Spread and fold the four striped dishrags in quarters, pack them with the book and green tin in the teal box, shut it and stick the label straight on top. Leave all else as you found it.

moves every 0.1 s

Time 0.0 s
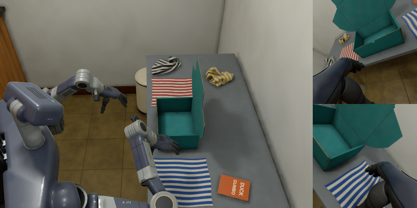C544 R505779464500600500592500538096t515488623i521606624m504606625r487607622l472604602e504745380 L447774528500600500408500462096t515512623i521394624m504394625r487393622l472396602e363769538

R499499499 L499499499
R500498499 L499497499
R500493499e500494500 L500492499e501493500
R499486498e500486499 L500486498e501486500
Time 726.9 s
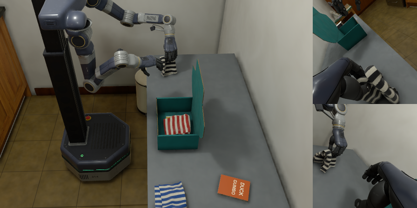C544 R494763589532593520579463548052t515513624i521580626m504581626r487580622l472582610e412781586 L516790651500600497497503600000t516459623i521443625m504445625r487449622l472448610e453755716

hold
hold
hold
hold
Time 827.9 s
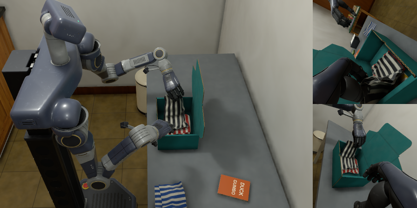C544 R503763473513597521550476583062t515509624i521585625m504585625r487586622l473588610e440780435 L524779551543590491498511599000t516461623i521445624m504446625r487450622l472448609e435764584

L498510496504500500500
L499510494504500500500
L500508490504500500500e501500500
L500507486505500500500
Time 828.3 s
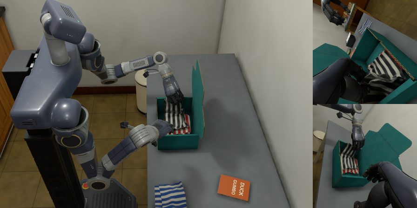C544 R503763473513597521550476583062t515509624i521585625m504585625r487586622l473588610e440780435 L524784548542590497498505600000t516461623i521445624m504446625r487450622l472448609e435765583

L499506484505500500500
L499506482504500500500
L499506482504500500500
L500506482505500500500
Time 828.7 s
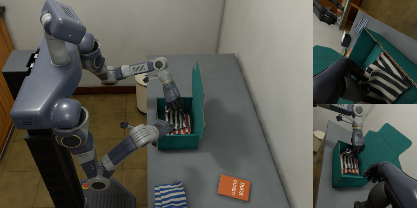C544 R503763473513597521550476583062t515509624i521585625m504585625r487586622l473588610e440780435 L524787541542591503498498600000t516461623i521445624m504446625r487450622l472448609e436766581

L500507483505500500500
L499508484505500500500
L499509485505500500500
L500509485505500500500
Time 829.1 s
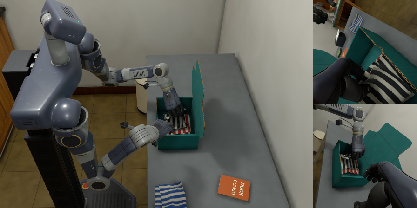C544 R503763473513597521550476583062t515509624i521585625m504585625r487586622l473588610e440780435 L524791534542590510498490599000t516461623i521445624m504446625r487450622l472448609e438767579

L499509486506500500500
L499510488506500500500
L499511489505500500500
L499511491505500500500
